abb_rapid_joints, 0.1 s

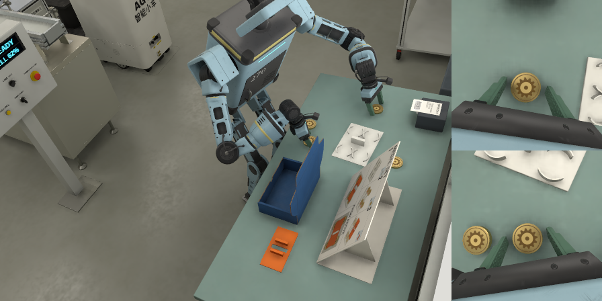R joints 60 30 -54 125 -138 93 19, 414 -73 16, 25 28 -92, 76 -65 1, 79. L joints 66 44 -48 109 -137 92 55, 525 266 17, 32 5 -95, 14 -99 0, 79. Torso joints 425. Base. Camera 1261 -1081 1423, -57 38 -73, 68 71 -16
T_ROB_R: MoveAbsJ [59.5,29.9,-54.4,124.7,-138.2,93.0,19.2], vmax, fine, tool0;
T_ROB_R: g_MoveTo 79.0;
T_ROB_L: MoveAbsJ [65.5,44.1,-47.9,109.5,-136.5,92.4,54.6], vmax, fine, tool0;
T_ROB_L: g_MoveTo 79.0;
Set_torso [425.2];
Set_base [0.0,0.0,0.0];

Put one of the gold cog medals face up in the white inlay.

T_ROB_R: MoveAbsJ [59.2,30.0,-54.6,124.5,-138.5,92.6,19.2], vmax, fine, tool0;
T_ROB_L: MoveAbsJ [65.3,44.0,-48.0,109.2,-136.8,91.9,54.5], vmax, fine, tool0;
Set_base [-0.1,-0.3,0.0];
